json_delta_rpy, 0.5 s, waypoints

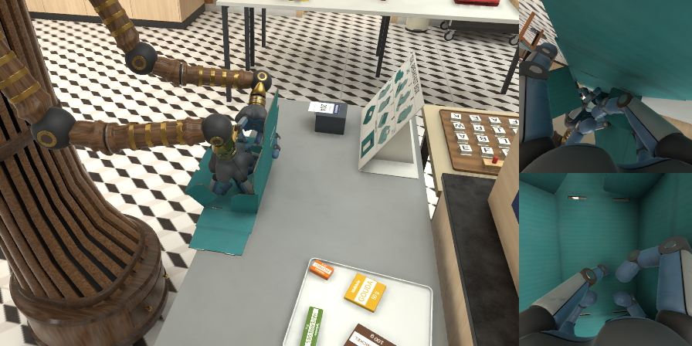R 677 -7 21, 9 38 -92, 74 -64 -19, 13, tips 0 1 178, 34 0 132, 0 34 132, -34 0 132. L 667 137 34, 4 -82 -57, 32 55 -77, 0, tips 0 -20 150, 115 0 177, 0 -35 132, -99 -4 179. Base. Camera 967 -992 841, -18 78 -60, 97 23 0

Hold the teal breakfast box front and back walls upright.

{"right": {"position": {"x": -3.6, "y": 1.1, "z": -10.6}, "rotation": {"roll": -0.2, "pitch": 0.4, "yaw": 0.1}, "grip": 0.14, "thumb": {"thumb_x": 0.0, "thumb_y": -15.0, "thumb_z": 7.2}, "index": {"index_x": -0.1, "index_y": -0.2, "index_z": 0.8}, "middle": {"middle_x": 0.1, "middle_y": 0.5, "middle_z": 0.7}, "ring": {"ring_x": 0.1, "ring_y": 0.0, "ring_z": 0.2}}, "left": {"position": {"x": 1.7, "y": -16.1, "z": 5.1}, "rotation": {"roll": 0.4, "pitch": -0.6, "yaw": 5.9}, "thumb": {"thumb_x": 0.0, "thumb_y": -0.2, "thumb_z": -0.4}, "index": {"index_x": -0.1, "index_y": 0.0, "index_z": 0.1}, "middle": {"middle_x": -0.2, "middle_y": 0.7, "middle_z": 0.6}, "ring": {"ring_x": -1.3, "ring_y": 3.4, "ring_z": 0.6}}, "base": {"forward": 0.0, "left": 0.1, "turn_left": 0.0}}
